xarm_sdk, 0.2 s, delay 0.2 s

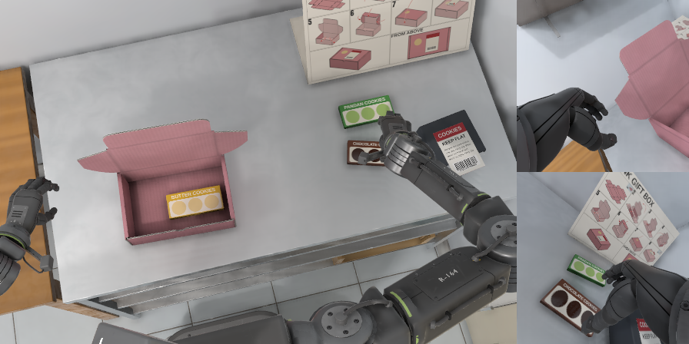R 475 -471 102, 0 -1 -100, 96 -29 0, 75, tips 12 -4 105, 17 83 105, 3 83 106, -11 83 103, -23 83 89. L 473 241 214, 35 -30 -89, -88 23 -42, 32, tips 12 -17 105, 18 -61 105, 3 -62 105, -10 -62 102, -23 -64 92. Base. Camera 83 -89 1402, 28 -7 -96, -23 -97 0
right.set_servo_cartesian([475.4, -470.7, 101.8, 179.8, 0.3, 73.2])
right.set_gripper_position(786)
right.move_thumb(12.1, -4.1, 104.6)
right.move_index(17.5, 83.2, 105.3)
right.move_middle(3.2, 82.9, 105.7)
right.move_ring(-10.8, 83.4, 102.6)
right.move_little(-22.9, 82.5, 88.6)
left.set_servo_cartesian([473.0, 240.9, 214.3, -154.6, -10.8, -109.9])
left.set_gripper_position(338)
left.move_thumb(12.0, -16.7, 104.6)
left.move_index(18.0, -61.3, 105.5)
left.move_middle(3.4, -61.5, 105.4)
left.move_ring(-10.3, -62.1, 102.1)
left.move_little(-23.1, -63.8, 91.7)
base.move(0.0, 0.0, 0.0)

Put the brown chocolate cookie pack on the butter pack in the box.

right.set_servo_cartesian([475.8, -469.4, 41.3, 179.8, 0.3, 73.2])
right.set_gripper_position(787)
right.move_thumb(12.2, -4.0, 104.6)
right.move_index(17.4, 83.0, 105.4)
right.move_middle(3.2, 83.1, 105.7)
right.move_ring(-10.7, 83.5, 102.5)
right.move_little(-23.0, 83.9, 87.9)
left.set_servo_cartesian([473.3, 240.8, 214.3, -154.6, -10.9, -109.9])
left.set_gripper_position(341)
left.move_thumb(12.1, -16.8, 104.6)
left.move_index(17.9, -61.3, 105.4)
left.move_middle(3.4, -61.7, 105.4)
left.move_ring(-10.3, -62.1, 102.0)
left.move_little(-23.1, -64.0, 91.6)
